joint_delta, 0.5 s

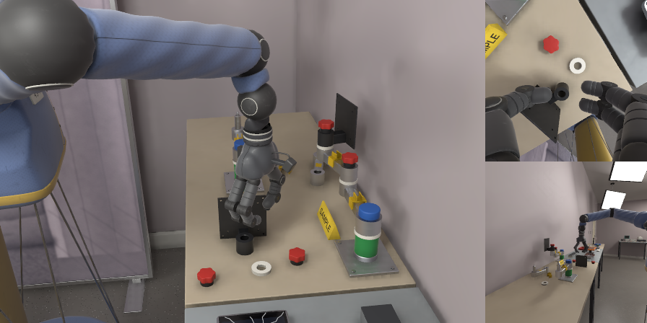R joints 131 59 -135 118 -73 14 -80, 644 -435 124, 0 2 -100, -74 -67 -2, 42, tips 0 -33 158, 15 31 160, -15 32 160. Torso joints 650. Base. Camera 446 -1354 712, 16 88 -44, 98 -19 -3

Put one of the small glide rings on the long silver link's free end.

R432530488483531428418500t500500500i500499500m500499500 B500500500
